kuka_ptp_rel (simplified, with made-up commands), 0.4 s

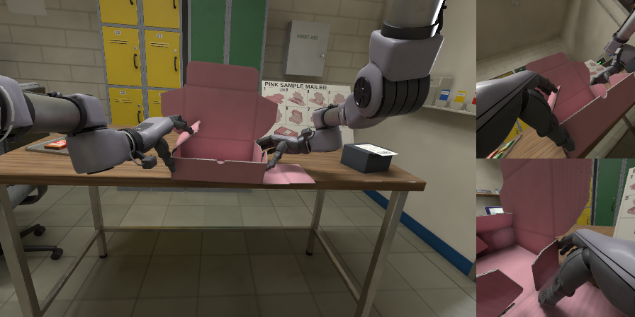R joints 13 11 62 84 -62 -48, 489 -148 830, -9 74 -67, 89 37 28, 87, tips 15 -3 124, 25 98 125, 5 100 125, -16 100 121, -39 97 106. L joints -32 2 110 107 -31 -104, 345 92 905, 64 -43 -64, -58 27 -77, 96, tips 15 11 124, 25 -98 126, 5 -104 125, -16 -105 122, -39 -101 104. Torso joints 585. Base. Camera -268 18 1097, 94 -12 -33, -10 -99 6

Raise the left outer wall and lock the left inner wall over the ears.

R: PTP_REL {A1 0.07, A2 0.00, A3 -0.06, A4 0.00, A5 -0.01, A6 -0.01}
R: GRIP(96.0)
L: PTP_REL {A1 0.99, A2 -0.49, A3 -0.18, A4 -2.97, A5 -0.65, A6 2.22}
L: GRIP(91.8)
L: SET_thumb({thumb_x -0.1, thumb_y -3.0, thumb_z 0.9})
L: SET_index({index_x 0.6, index_y 1.5, index_z 0.8})
L: SET_middle({middle_x 0.0, middle_y 4.2, middle_z 0.0})
L: SET_ring({ring_x -0.4, ring_y 4.3, ring_z 0.0})
L: SET_little({little_x 0.2, little_y 2.0, little_z 1.0})
